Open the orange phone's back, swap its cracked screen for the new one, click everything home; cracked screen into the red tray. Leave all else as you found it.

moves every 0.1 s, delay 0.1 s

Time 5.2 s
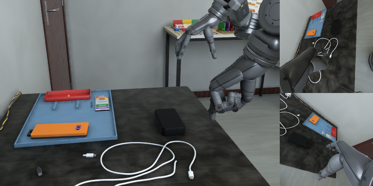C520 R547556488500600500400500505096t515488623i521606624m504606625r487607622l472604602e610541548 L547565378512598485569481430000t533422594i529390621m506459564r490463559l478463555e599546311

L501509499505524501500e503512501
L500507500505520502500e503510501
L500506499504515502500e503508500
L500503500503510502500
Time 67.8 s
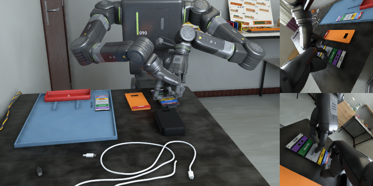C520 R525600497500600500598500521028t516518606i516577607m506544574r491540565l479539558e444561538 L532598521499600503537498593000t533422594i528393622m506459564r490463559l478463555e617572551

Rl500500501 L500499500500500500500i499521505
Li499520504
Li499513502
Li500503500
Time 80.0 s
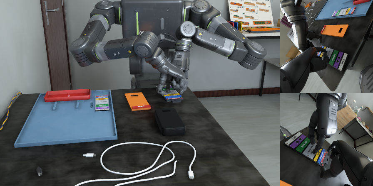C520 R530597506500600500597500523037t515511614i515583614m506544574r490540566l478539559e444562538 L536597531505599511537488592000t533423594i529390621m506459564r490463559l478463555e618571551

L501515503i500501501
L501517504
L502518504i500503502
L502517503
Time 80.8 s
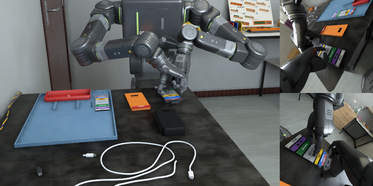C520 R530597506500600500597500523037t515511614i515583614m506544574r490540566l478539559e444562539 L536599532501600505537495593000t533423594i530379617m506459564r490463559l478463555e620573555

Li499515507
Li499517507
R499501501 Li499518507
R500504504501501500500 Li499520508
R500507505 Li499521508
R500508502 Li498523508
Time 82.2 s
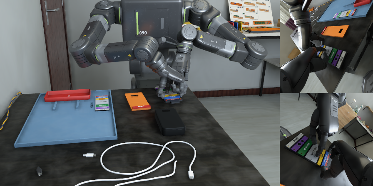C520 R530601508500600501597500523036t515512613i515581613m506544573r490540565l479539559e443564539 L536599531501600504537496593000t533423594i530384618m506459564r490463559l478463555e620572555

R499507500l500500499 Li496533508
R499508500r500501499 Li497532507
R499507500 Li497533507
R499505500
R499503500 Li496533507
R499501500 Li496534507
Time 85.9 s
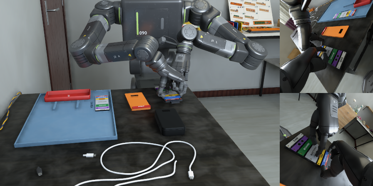C520 R530601508500600501597500523035t516513613i515581614m506544566r490541559l478540554e443564539 L535599531500600504537496593000t533423594i529385619m506459564r490463559l478463555e620573555

Li496533507
R499500501t502529491i504472489m500501499
hold
R500499501t502530491i504470489
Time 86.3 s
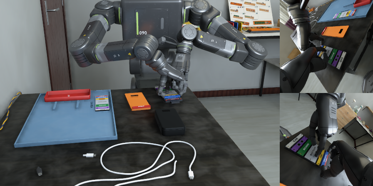C520 R530600508500600501597500523035t516513613i516581614m506544566r490542558l479540553e443563539 L535599531500600504537496593000t533423594i529385619m506459564r490463559l478463555e620572555

R500498500
Rt502532490i505469488m500500499r500500499l500501499
hold
Rt503533488i506468487
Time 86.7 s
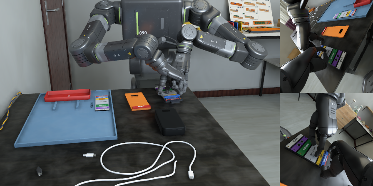C520 R530599508500600501597500523035t516513613i515581614m506545565r490542558l479541553e443563539 L535599531500600504537496593000t533423594i529385619m506459564r490463559l478463555e620572555

hold
Rt503535487i506467485
hold
Rt503535487i503465484m500500499r499501499
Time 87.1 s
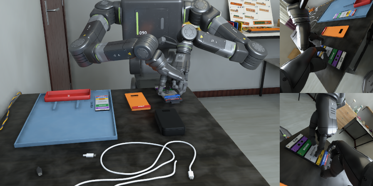C520 R530599508500600501597500523034t516514614i520581614m506545565r490542558l479541552e443563539 L535599531500600504537496593000t533423594i529385619m506459564r490463559l478463555e620573555

Rt503536486i501465483l500500499
hold
R500500501t504537484i507464483
R501499502
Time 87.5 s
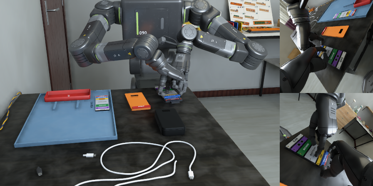C520 R530599508500600501597500523035t517513614i515581614m506545564r490543557l478541551e443563539 L535599531500600504537496593000t533423594i529385619m506459564r490463559l478463555e620573555

Rt503539483i508463482m500500499r500500499
Li497533507
Rt501537483i508461481
hold
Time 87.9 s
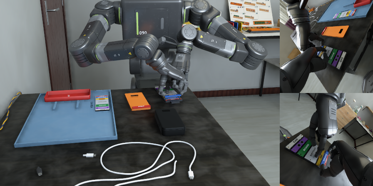C520 R530599508500600501597500523034t518515614i514583613m506545563r490543556l478541551e443563539 L536599531501600504537496593000t533423594i530385619m506459564r490463559l478463555e620572555

R499498500
R499488499 L503513506
R497479495 L502511505
R490480481500499500500 L502508505i496532507
R481488466500497500500 L502507505i495532507
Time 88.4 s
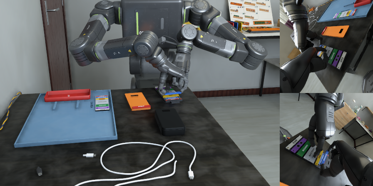C520 R530595507500600501597500522033t518516614i514584613m506545563r490543556l478541551e443561538 L536599530501600505537495593000t533423594i530386619m506459564r490463559l478463555e620572555

R476495456500496500500t500535484i508459481 L502507504i495531506
R476500454499497500500 L501506503
R479508460499497500500 L502506503
R483515469 L502505503i497520502
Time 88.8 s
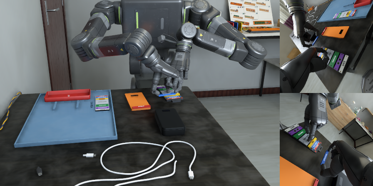C520 R522592491500600501596500526033t517516614i514584613m506545563r490543556l478541551e447556536 L535597530502600506537493593000t533423594i528399624m506459564r490463559l478463555e619572553

R490519483 L502503503i498515501
R496519493 L501500503i499509501
R500513500 L501494503i499504501
R500505501 L500488505i500499501
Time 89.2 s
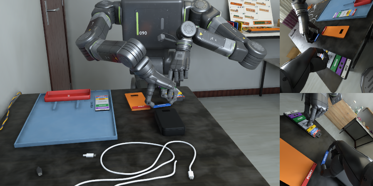C520 R518600482500600500596500528033t516516614i514584613m506545563r490543556l478541551e452556535 L536596530504599509537490592000t533423594i526411626m506459564r490463559l478463555e618571552

L499488513i501489498
L498494520i502483496
L498499516i502483496
L499500508i502489497
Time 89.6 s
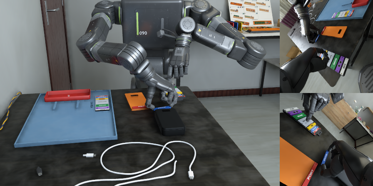C520 R518601482500600500596500528033t516516614i514584613m506545563r490543556l478541551e452556535 L536593535505599512537487592000t533423594i527402625m506459564r490463559l478463555e616570550

L499500502i501495498
hold
Rt500535484i508458481
Li500499500
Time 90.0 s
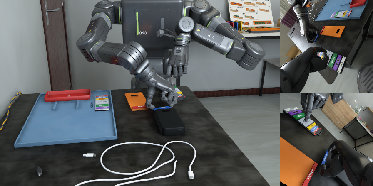C520 R518601482500600500596500528033t516516614i514584613m506545563r490543556l478541551e452556535 L536593536506599512537487592000t533423594i529391621m506459564r490463559l478463555e615571549

hold
R499499502
hold
hold
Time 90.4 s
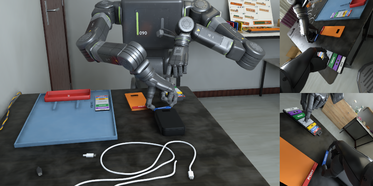C520 R518601482500600500596500528033t513517613i515584613m506545563r490543556l478541551e452556535 L536593536506599512537487592000t533423594i529390621m506459564r490463559l478463555e615571549

hold
Rt503528490i505466488
Rt501510497i502487498
Rt500500501i500501501
Rt500500502i500503502
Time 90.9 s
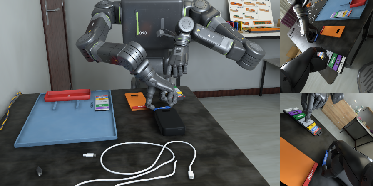C520 R518601482500600500596500528034t512515614i515583613m506545563r490543556l478541551e452556535 L536593536506599512537487592000t533423594i529390621m506459564r490463559l478463555e615571549

Rt500500503i499503503
Rt501497502i500502503m500499503r500499502l500499502
Rt502496501i500500502m500500506r500499504l500499504
Rt502495501m500500506l500499503
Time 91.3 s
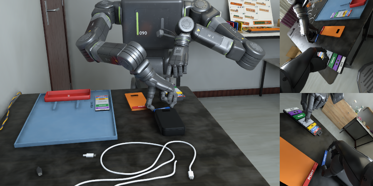C520 R518601482500600500596500528036t512515616i515587617m506544564r490542557l478541552e452556535 L536593536506599512537487592000t533423594i529390621m506459564r490463559l478463555e615571549

Rt502496501i500499501m500500506r500499506l501499505
Rt501497500m500499505
Ri500499500m500499504r500499505l501499504
Rr500500502l500500502
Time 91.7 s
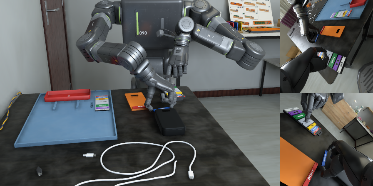C520 R518601482500600500596500528040t515510617i515586618m506544572r490541563l478539557e452556535 L536593536506599512537487592000t533423594i529390621m506459564r490463559l478463555e615571549

R499494502r500500501
R500483503e497491497
R500480503
R500487502r500500501
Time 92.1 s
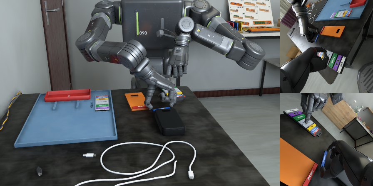C520 R518599483500600500596500528040t515509617i515585618m506543574r490540565l478539559e451555535 L536593536506599512537487592000t533423594i529390621m506459564r490463559l478463555e615571549

hold
hold
hold
Rt500502497i500498497 L509497497500506500500
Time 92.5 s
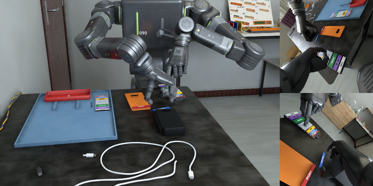C520 R518596483500600500596500528040t515509617i515585618m506543574r490540566l478539559e450554535 L536593536506599512537487592000t533423594i529390621m506459564r490463559l478463555e615571549

R500498502t500505500i500494500r500500499 L521496494500512500500
R504495510t500501498i500499498r500499500 L534494491500519501500e553471533
R508492520r500499500 L542493490500523501500e558463544
R514493533500501500500i500502498r500500501 L547491487499525501500
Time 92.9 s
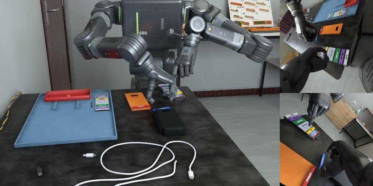C520 R519595485500600500596500528036t515512615i515582616m506543574r490540566l478539559e450554535 L545592534508599511554487583000t533423594i529390621m506459564r490463559l478463555e627565556

R518495543500502500500r500501500 L547491486499526501500
R521499550500502500500 L544492487499525501500
R522500551500502500500e488511507 L541492487499523501500
R522500549500502499500e492509505 L532493490499518501500
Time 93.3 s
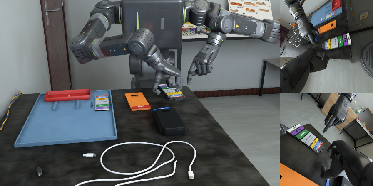C520 R526593502500600499597501526037t515511614i515583615m506543574r490540566l478539559e443559537 L564589528509599507579488560000t533423594i529390621m506459564r490463559l478463555e645549576

R519500544501502499500 L522495493500513501500
R513506532 L511498497500507501500
R507510519 L504499499500503500500
R503508508500500500500
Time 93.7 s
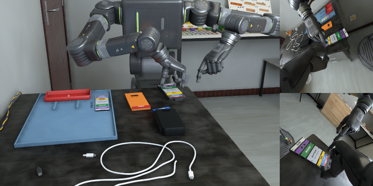C520 R533595518500600500597500524037t515511614i515583615m506543574r490541566l478539559e441562539 L572587526509599505587490547000t533423594i529390621m506459564r490463559l478463555e648543583

R500503503
hold
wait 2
R499499500
hold
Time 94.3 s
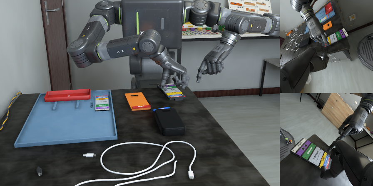C520 R533597519500600500597500524037t515511614i515583615m506543574r490541566l478539559e441564540 L572587526509599505588490547000t533423594i529390621m506459564r490463559l478463555e648543583

hold
hold
R500502501500501500500
R500505501
R500507501
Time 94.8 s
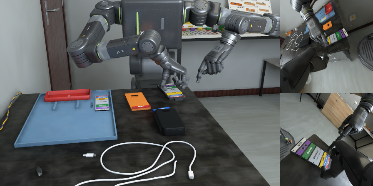C520 R533597519500600500597500523037t515511614i515583615m506543574r490541566l478539559e441564540 L572587526509599505588490547000t533423594i529390621m506459564r490463559l478463555e648543583

R500507500
R499506500
R499505501
R499503501
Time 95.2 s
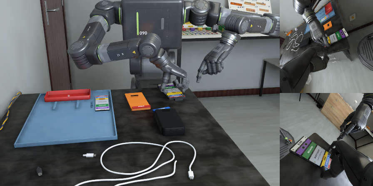C520 R534600519500600500597500523037t515511614i515583615m506543574r490541566l478539559e441566541 L572587526509599505588490547000t533423594i529390621m506459564r490463559l478463555e648543583

Ri500497496
R499503501t501506499i501494499 L499499501
R499504501t501506500m500500499r500500498l501500499
R499505501i500496502
R499507501t500506499i500495500m500500498r500500498l500500498
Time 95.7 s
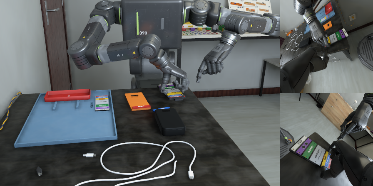C520 R534601518500600500597500523036t515511613i516581613m506543574r490541566l478539559e441566541 L572587526509599505588490547000t533423594i529390621m506459564r490463559l478463555e648543583

Rt500507498i500494499
R499508501t501508499m500500498r500500498l500500499
R499506501t501509499i501493499
R499503501t500510499i501492499l501500499
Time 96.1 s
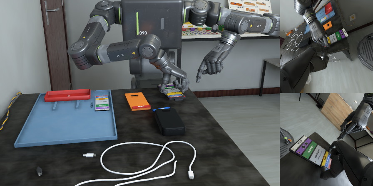C520 R534601518501600500597500523036t515511612i515581612m506543571r490540563l478539557e441566541 L572587526509599505588490547000t533423594i529390621m506459564r490463559l478463555e648543583

R499501501t500511498i501491498
R499500501
R499498501t501513498i501490498m500501499r500501499
R499497502i502489498
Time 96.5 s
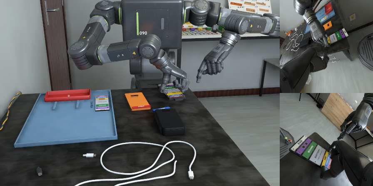C520 R534601518500600500597500523036t515511612i515581612m506543571r490540562l479539556e441566541 L572588526509599505588490547000t533423594i529390621m506459564r490463559l478463555e648544583

Rt501514498i502488498m500500499l500501499
R498497500t501515497i502487497m500500499
R495498495
R491498490500501500500t501516497i502485496r500500499
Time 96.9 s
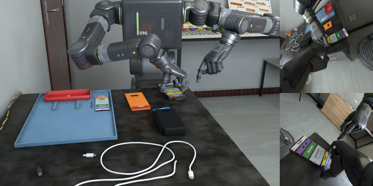C520 R533600518500600500597500523035t515512612i516581613m506544569r490541562l479540556e441566541 L572587526509599505588490547000t533423594i529390621m506459564r490463559l478463555e648543583

R489499487500502500500
R488499486500503500500t501517496i502483495m500500499 L497499501500499500500
R487499485 L487500503500495500500
R487498485500502500500t501519496i502482495l500500499 L474502505500490500500
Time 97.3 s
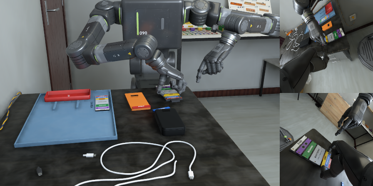C520 R529601513500600500598500520036t516512612i516581613m506544568r490541561l479540555e440565541 L572587526509599505587490548000t533423594i529390621m506459564r490463559l478463555e648544583

R487499485499502500500 L460504507500484499500
R487499485499502500500t501520495i502480494r500500499 L452504508500480499500
R488499486500502500500 L446504509500478500500
R490498488500502500500t501522495i502479494m500500499 L445504509499477500500
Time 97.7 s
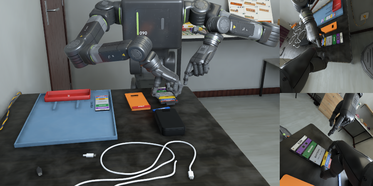C520 R524601506500600500598500518036t516512612i515581612m506544568r490541560l478540555e438565541 L556589528508599508574489566000t533423594i529390621m506459564r490463559l478463555e642552572

R494498493i503478493 L446504509499477500500
Rt501524494 L450503509499479500500
R499498501i504477493r500501499l500500499 L459502508500482500500e449521465
Rt501525494i504476492m500500499 L471501506500487500500e461511477
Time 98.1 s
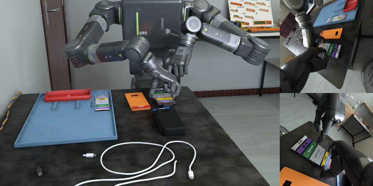C520 R522600503500600500599500516035t516512612i515581612m506544567r490541560l478540554e437564541 L535591531506599509551489585000t533423594i529390621m506459564r490463559l478463555e622567552

L484500503500493500500
R500499501t502526493i504475491 L494500502
Rt502527492i504474490
hold
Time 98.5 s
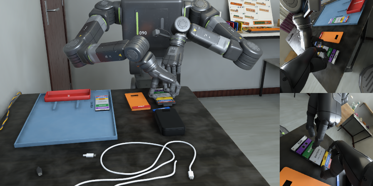C520 R522600503500600500599500516035t516512612i516581612m506544566r490542559l478540554e437564541 L529592532505599510543489590000t533423594i529390621m506459564r490463559l478463555e611570546

Rt502529492i504473490r500500499
hold
Rt502530491i505472489m500501499l501501499 L500500501
L500504501
Rt502531490i504470488 L500509502
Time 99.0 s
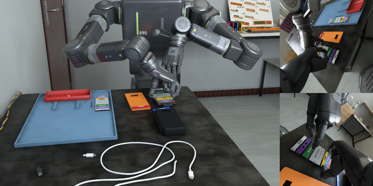C520 R522600503500600500599500516036t516512612i516581613m506544566r490542558l479541553e437564541 L529592532505599510543489590000t533423594i529390621m506459564r490463559l478463555e611570546

Rt502532489m500500499r499500499 L500511502
Rt502533489i504469487 L500510502
L501509502
Rt502534488i506468486r500501499 L501509503
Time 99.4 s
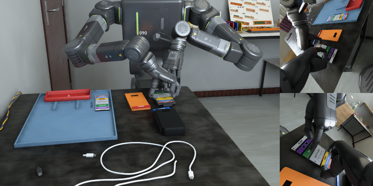C520 R522600503500600500599500516036t516512613i515581612m506545565r490542558l479541553e437564541 L529596532505599510543489589000t533423594i529390621m506459564r490463559l478463555e612572548

Rt502535487i506467486l500500499 L501510504
L502513505
Rt503536486i507466485m500500499 L502515504i500502501
L502517504i500504501
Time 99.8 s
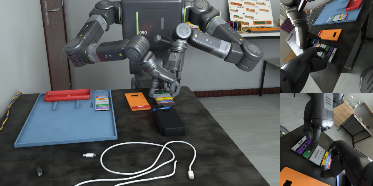C520 R522600504500600500599500516035t515513613i515581613m506545565r490543557l478541552e437563541 L530598533502600506543493590000t533423594i529387620m506459564r490463559l478463555e614573550

Rt503537485i507465484 L502516503i500505502
L501515502i501506502
Rt504538484i507464483r500500499 Li501509504
R500499500t504539483i507463482m500500499 Li501510504
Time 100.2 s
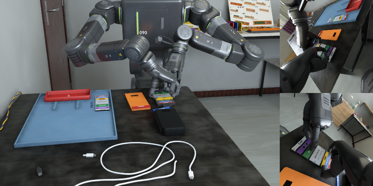C520 R522600504500600500599500516035t515513613i515581612m506545564r490543557l478541552e437564541 L530599534500600503544497590000t533423594i528385619m506459564r490463559l478463555e616574553

Li501510504
Li501511504
R500499501 Li501511505
R500498501 Li501512505
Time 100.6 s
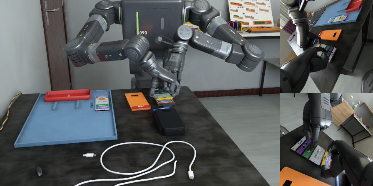C520 R522600503500600500599500516035t515514613i518582613m506545563r490543556l478541551e437563541 L530599533500600503543497590000t533423594i529386619m506459564r490463559l478463555e616574553

Li501511504
Li501512504
R499499500 Li500513505
R499498500i504460481l500501499 Li500514505
Li500515505
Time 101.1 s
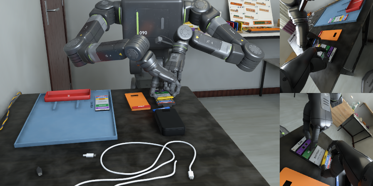C520 R523599504500600500599500516034t515515613i518583613m506545563r490543556l478541551e437563541 L530599533500600503543498590000t533423594i529386620m506459564r490463559l478463555e616574553

hold
Li500516505
Li500516505
Rt506536484 Li500517505
Li500518505
